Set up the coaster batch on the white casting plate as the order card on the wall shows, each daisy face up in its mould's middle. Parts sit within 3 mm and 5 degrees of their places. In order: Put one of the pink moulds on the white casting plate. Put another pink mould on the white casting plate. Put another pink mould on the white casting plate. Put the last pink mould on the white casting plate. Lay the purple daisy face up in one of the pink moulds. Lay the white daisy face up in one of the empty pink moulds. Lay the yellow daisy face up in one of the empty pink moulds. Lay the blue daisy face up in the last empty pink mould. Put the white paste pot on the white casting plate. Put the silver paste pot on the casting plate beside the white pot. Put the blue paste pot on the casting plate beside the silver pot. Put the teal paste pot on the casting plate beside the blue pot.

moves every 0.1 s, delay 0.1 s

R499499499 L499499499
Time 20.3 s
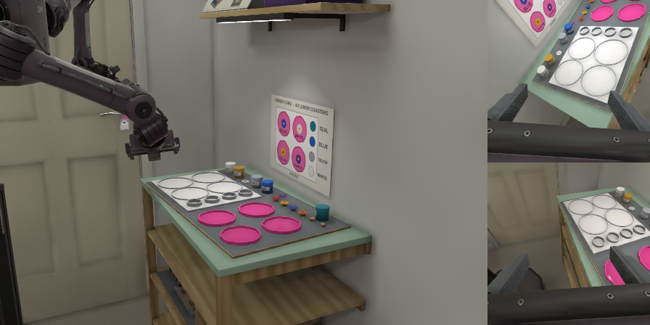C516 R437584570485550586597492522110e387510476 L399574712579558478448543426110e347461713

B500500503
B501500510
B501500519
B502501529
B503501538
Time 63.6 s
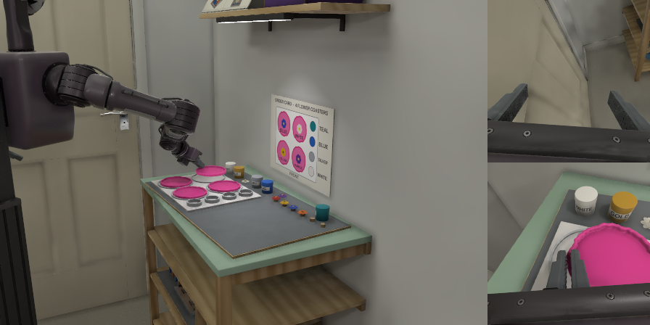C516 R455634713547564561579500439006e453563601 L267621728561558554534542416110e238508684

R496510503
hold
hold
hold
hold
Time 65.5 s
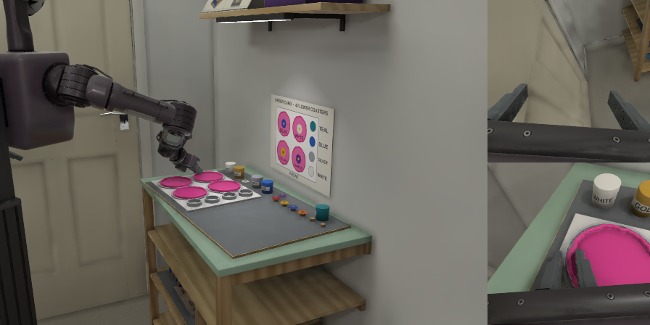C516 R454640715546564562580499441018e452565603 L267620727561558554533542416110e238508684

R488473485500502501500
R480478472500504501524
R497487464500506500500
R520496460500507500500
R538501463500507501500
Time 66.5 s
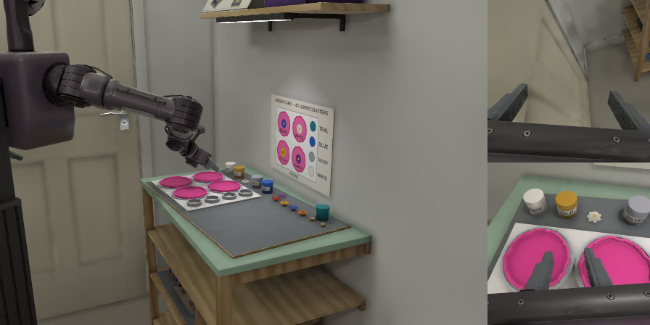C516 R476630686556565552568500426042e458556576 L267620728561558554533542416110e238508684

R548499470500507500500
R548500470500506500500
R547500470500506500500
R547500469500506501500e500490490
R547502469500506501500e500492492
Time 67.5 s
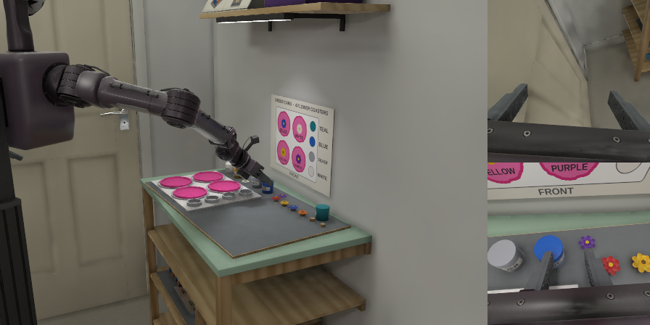C516 R527634653566566536548500412042e458551564 L267620727561558554533543416110e238508684

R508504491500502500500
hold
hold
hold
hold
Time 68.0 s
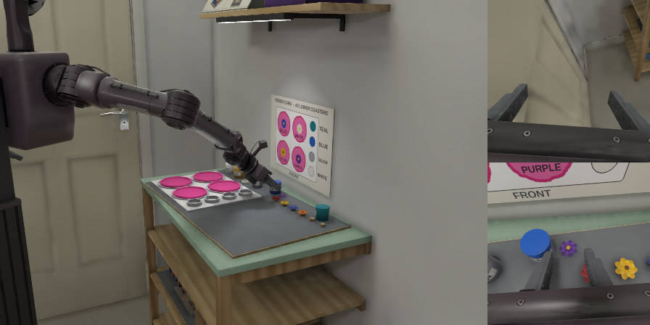C516 R529636651566566535546500411042e458552564 L267620727561558554533543416110e238508684

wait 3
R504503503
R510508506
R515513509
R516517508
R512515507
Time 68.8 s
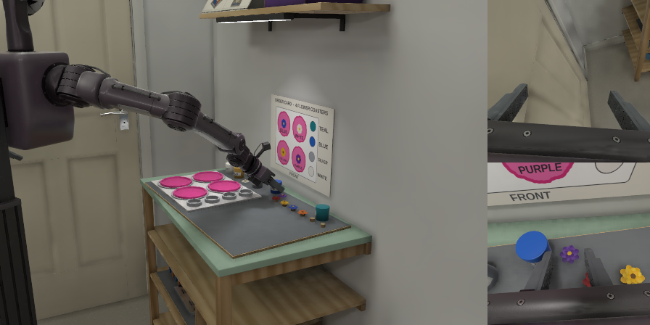C516 R535641654566566535546500411042e458556571 L267620727561558554533543416110e238508684

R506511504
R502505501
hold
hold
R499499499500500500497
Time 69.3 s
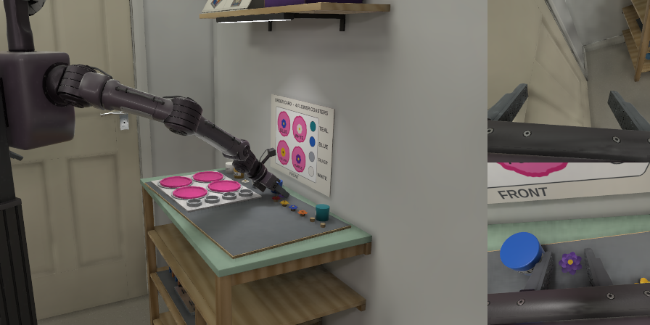C516 R537644656566566535546500411042e458558574 L267620727561558554533543416110e238508684

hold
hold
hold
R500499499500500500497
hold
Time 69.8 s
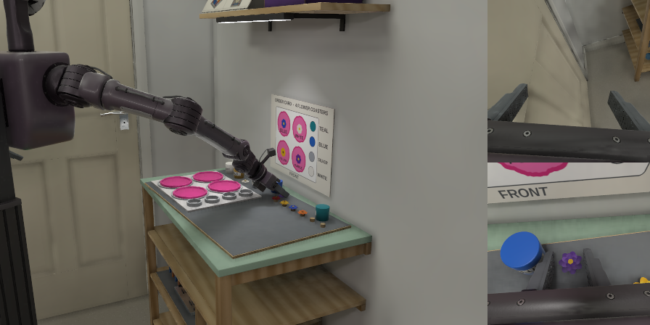C516 R537644656566566534546500411036e458558574 L267620727561558554533543416110e238508684

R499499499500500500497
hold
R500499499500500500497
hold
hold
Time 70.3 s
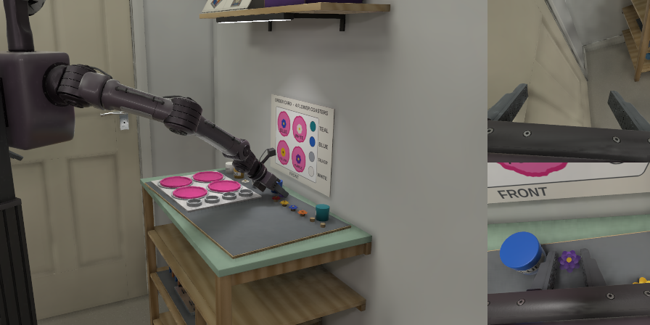C516 R537644656566566534546500411031e458558574 L267620727561558554533543416110e238508684

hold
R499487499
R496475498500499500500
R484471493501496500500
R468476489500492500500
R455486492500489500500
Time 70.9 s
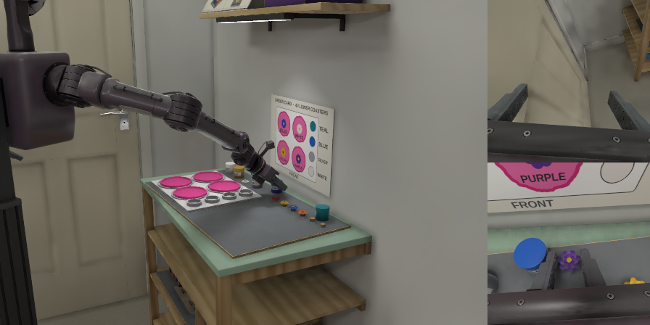C516 R532635654565566537550500413031e458551563 L267620728561558554533542416110e238508684

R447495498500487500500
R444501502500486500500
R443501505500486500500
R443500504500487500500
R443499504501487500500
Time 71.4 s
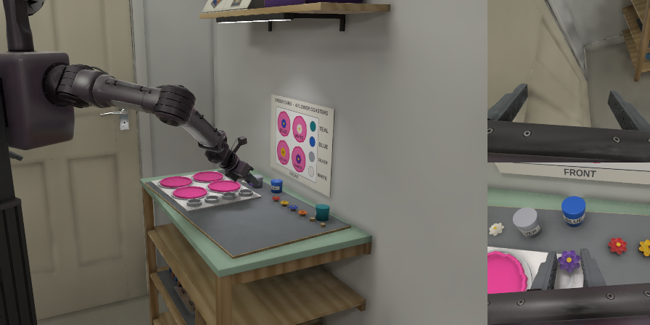C516 R503632654554566552569500428031e455546551 L267620727561558554533542416110e238508684

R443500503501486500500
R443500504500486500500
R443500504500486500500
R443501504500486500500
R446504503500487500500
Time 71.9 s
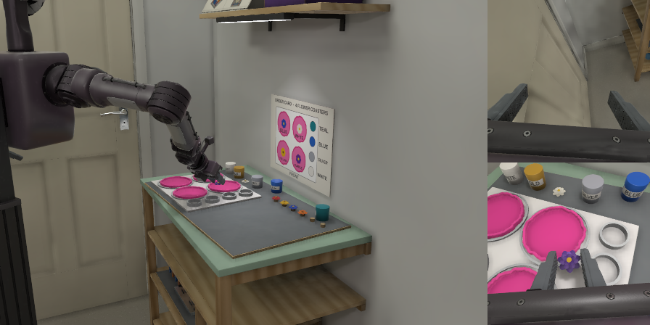C516 R468632656538566565587500450031e453544546 L267620727561558554533542416110e238508684

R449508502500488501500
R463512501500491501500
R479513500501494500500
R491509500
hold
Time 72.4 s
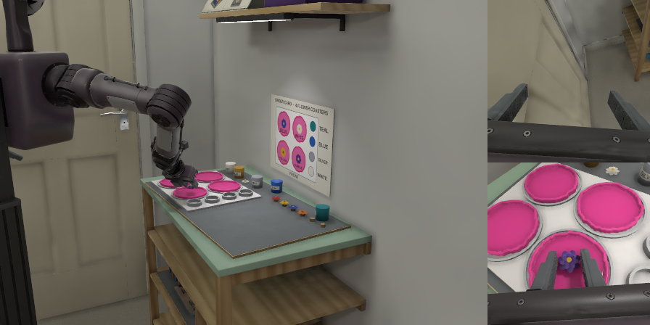C516 R452638657528566570593500463031e453548548 L267620727561558554533542416110e238508684

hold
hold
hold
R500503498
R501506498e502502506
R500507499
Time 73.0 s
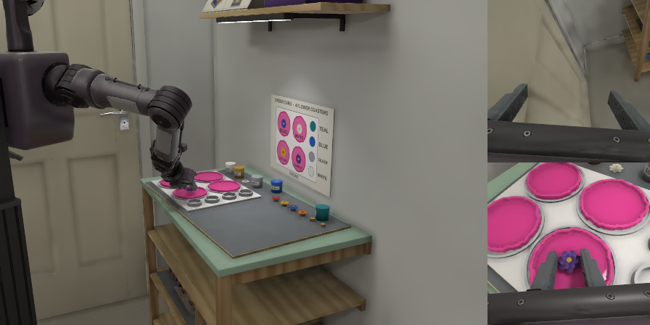C516 R452639657528566570593500463031e454548549 L267620727561558554533542416110e238508684

R500505500500500500511
R500504498
hold
R500500499
hold
